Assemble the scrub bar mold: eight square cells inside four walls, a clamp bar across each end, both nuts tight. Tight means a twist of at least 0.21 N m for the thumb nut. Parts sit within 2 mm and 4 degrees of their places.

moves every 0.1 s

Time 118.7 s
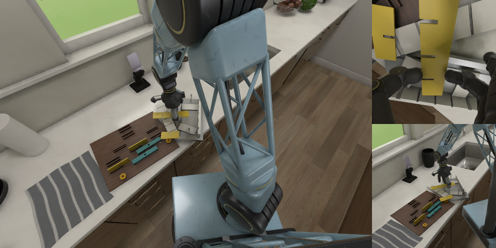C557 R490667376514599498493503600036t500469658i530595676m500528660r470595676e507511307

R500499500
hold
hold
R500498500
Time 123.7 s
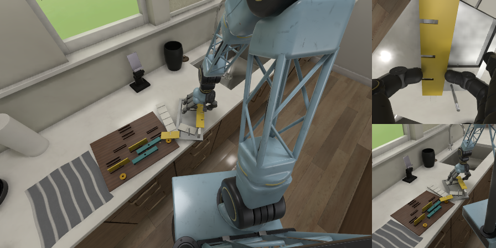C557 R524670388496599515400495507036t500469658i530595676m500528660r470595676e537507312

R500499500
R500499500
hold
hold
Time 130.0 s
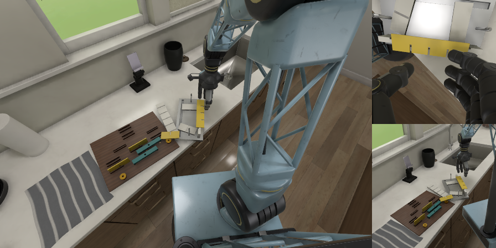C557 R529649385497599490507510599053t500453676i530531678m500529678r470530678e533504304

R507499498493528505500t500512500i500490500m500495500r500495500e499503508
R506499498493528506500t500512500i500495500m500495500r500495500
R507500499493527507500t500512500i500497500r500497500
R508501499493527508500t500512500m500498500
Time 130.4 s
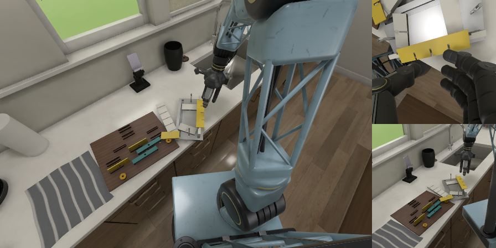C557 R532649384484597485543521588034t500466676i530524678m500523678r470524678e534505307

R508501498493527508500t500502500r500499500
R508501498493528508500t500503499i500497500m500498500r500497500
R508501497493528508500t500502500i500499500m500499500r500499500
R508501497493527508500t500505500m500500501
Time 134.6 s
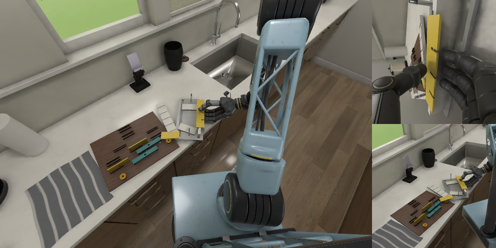C557 R528670382410542506542591497025t500475676i530523678m500523678r470523678e559533350

hold
Rt500501500i500498500m500499500r500499500
Rt500505500i500495500m500495500r500495500
Ri500495500
Rt500505500i500495500m500495500r500495500
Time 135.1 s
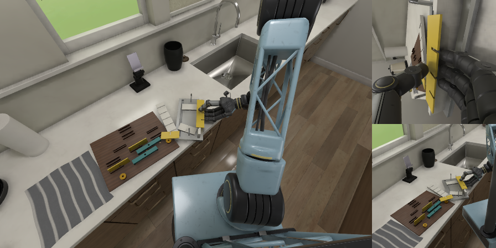C557 R528670382410542506542591497017t500479676i530519678m500519678r470519678e559533350

Rt500505500i500495500m500495500r500495500
Rt500505500i500495500m500495500r500495500
Rt500505500i500495500m500495500r500495500
Rt500505500i500494500m500495500r500495500
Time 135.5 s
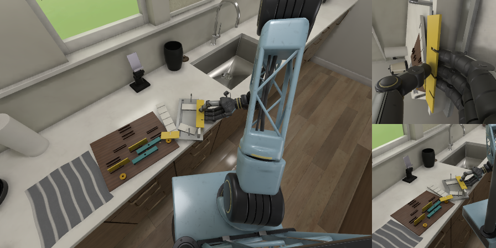C557 R528670382410542506542591497007t500484676i530514678m500513678r470513678e559533350

Rt500505500i500494500m500495500r500495500
Rt500499500i500494500m500495500r500495500
Rt500501500i500498500m500498500r500498500
Rt500511495i500495497m500496498r500496498
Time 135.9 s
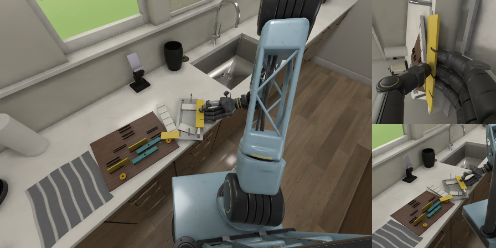C557 R528670382410542507542591497003t500483677i530510679m500510678r470510678e559533350

Rt500523489i500491495m500492496r500492496
Rt500530484i500486493m500487494r500487494
Rm500487494r500487494
Ri500486494
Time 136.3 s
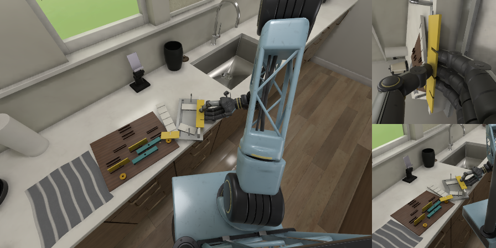C557 R528670382410542507542591497000t500487675i530509678m500509677r470509677e559533350

hold
hold
R500498500
R501494500
R503483500e494488488
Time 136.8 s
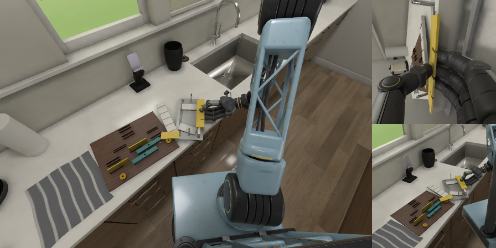C557 R528669382410542507542591497000t500487675i530508677m500509677r470508677e559532349

R503473500500500499500
R500468499501499495500
R497468498502497491500
R493471498502496489500
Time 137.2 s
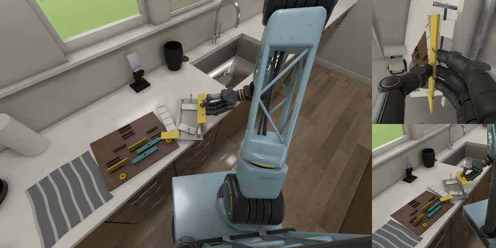C557 R528656381413550505550587499000t500487675i530508677m500508677r470508677e554521338

R490475498503496487500
R487480498504495484500
R484483498504494481500
R480488497504494479500
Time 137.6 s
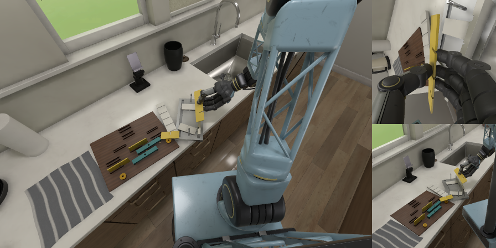C557 R523649381427568502568573507000t500487675i530508677m500508677r470508677e546510319

R479491497505494478500
R478492497505494477500
R478492497505494477500
R478492497505494477500
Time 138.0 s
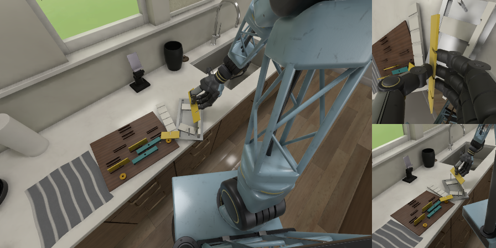C557 R515646379451587502586548518000t500487675i530508677m500508677r470508677e540502301

R478493497506493477500
R478493497505493478500
R478494497505494479500
R479495497505495479500
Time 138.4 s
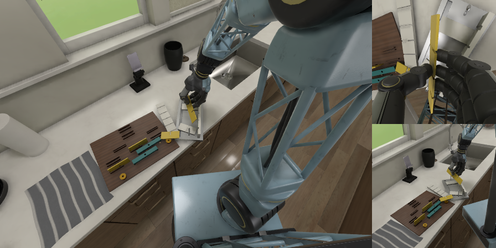C557 R507644378479598505594518529000t500487675i530508677m500508677r470508677e535500290

R480494496505494479500
R480495496504494479500
R479495497504494479500
R478496496505493479500
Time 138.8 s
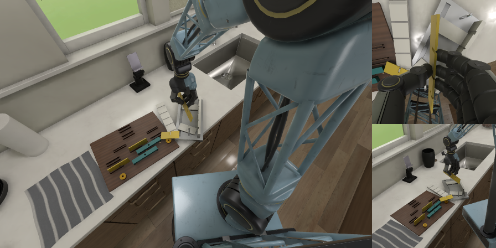C557 R499642378507599511592489537000t500487675i530508677m500508677r470508677e529500287

R477496494505492480500
R475498491505490482500
R473499489504488485500
R471499486503486488500
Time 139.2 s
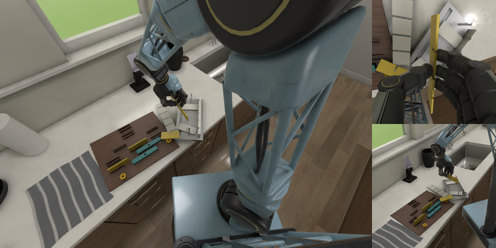C557 R489640374528594520580466549000t500487675i530508677m500508677r470508677e520502286

R470500484502484491500
R468502482501481494500
R466503480499479497500
R465503478498478499500
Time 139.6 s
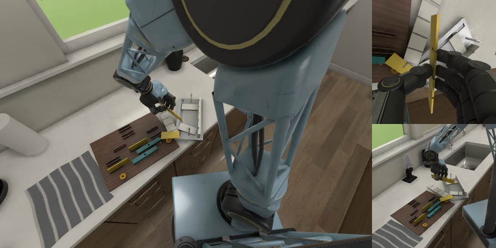C557 R475641367528592528561460568000t500487675i530508677m500508677r470508677e515502284

R464503477498477500500
R463503477498476501500
R463503477498476501500e498499491
R463503477498476501500
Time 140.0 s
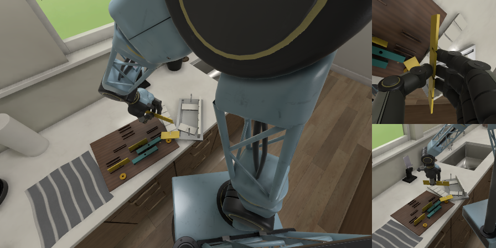C557 R460643358518592534535462585000t500487675i530508677m500508677r470508677e515502280

R463503477497476501500
R463503477497476501500
R464503478497477501500
R464503477498477501500
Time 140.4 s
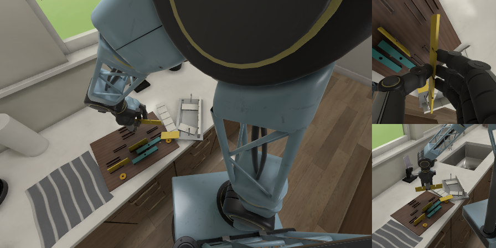C557 R444644349506594534505465594000t500487675i530508677m500508677r470508677e513502279

R463503478498476501500
R463504478497476502500
R463504478497476501500
R465505479497477501500
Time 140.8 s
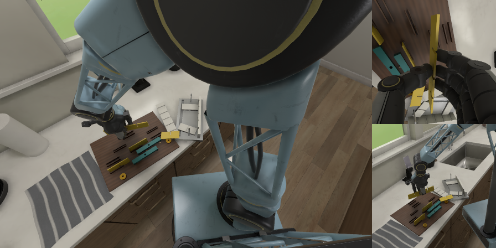C557 R429646341494595531474468591000t500487675i530508677m500508677r470508677e510503279

R467508480498479501500
R471514483498482501500
R475520486498484501500
R480525488498486501500
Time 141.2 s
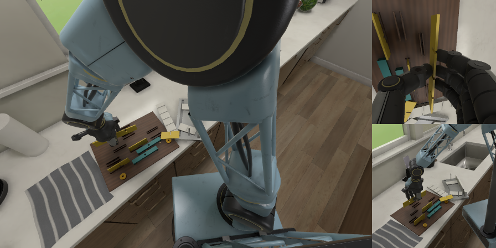C557 R417652334486595526452470582000t500487675i530508677m500508677r470508677e505506283

R484529490499489501500
R489532493499493501500
R494533497499496501500
R499528499
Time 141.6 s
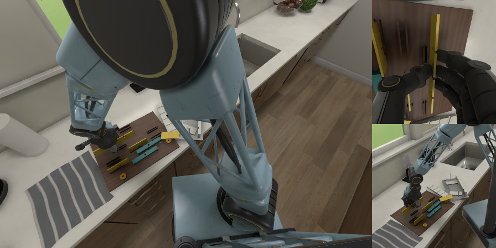C557 R413665332483596524444471578000t500487675i530508677m500508677r470508677e495510287

R501517500
R501507499
hold
hold
hold
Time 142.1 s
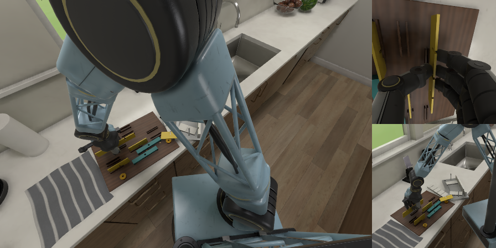C557 R413668331483596524445471578000t500487675i530508677m500508677r470508677e492512287

R500503502498500498500
R500505503496500496500
R499507503495500496500
R500506502495500496500
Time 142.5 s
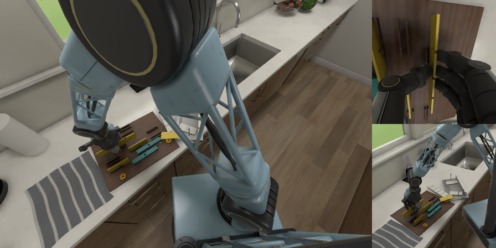C557 R413670332487597520443476579000t500487675i530508677m500508677r470508677e491514292

R500503501496500498500
R500501501498500499500
R500500500
hold
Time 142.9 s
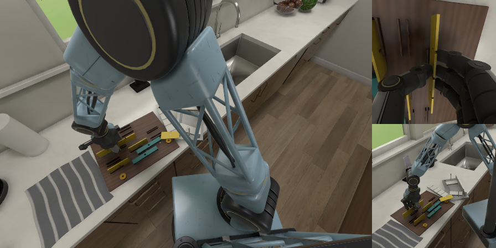C557 R413671332489598516443480580000t500487675i530508677m500508677r470508677e490515295

hold
R501501500
R501502499
R501504499500500499500
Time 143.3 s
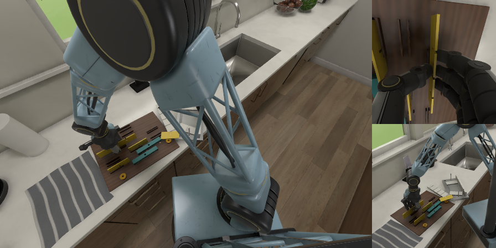C557 R413671332489598516443480580000t500487675i530508677m500508677r470508677e490515295

R500505499
R500506500
R500505500
R501506500
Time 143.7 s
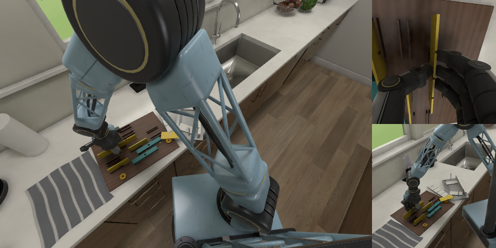C557 R413674332490598516443481580000t500487675i530508677m500508677r470508677e488516295

R501506500
R501506500
R500505500
R500500500
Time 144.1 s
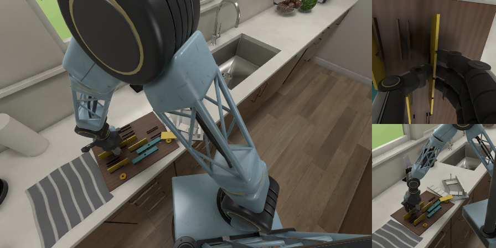C557 R413676332490598516443481580000t500487675i530508677m500508677r470508677e487517296

hold
hold
hold
hold
hold
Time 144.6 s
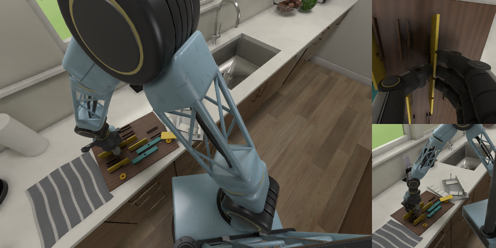C557 R413676332490598516443481580000t500487675i530508677m500508677r470508677e487517296

Ri500488495m500489495r500488495
Rt500513494i500494498m500494498r500494498
Rt500499500i500499500m500499500r500499500
Ri500501500m500501500r500501500
hold
Rt500500499i500501500m500501500r500501500
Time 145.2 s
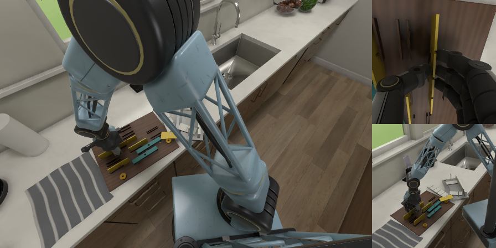C557 R413675332490598516443481580002t500485676i530510678m500510677r470510677e487517296

Rt500499500i500502500m500502500r500502500
Rt500495500i500506500m500506500r500506500
Rt500492500i500509500m500509500r500509500
Rt500494500i500507500m500507500r500507500
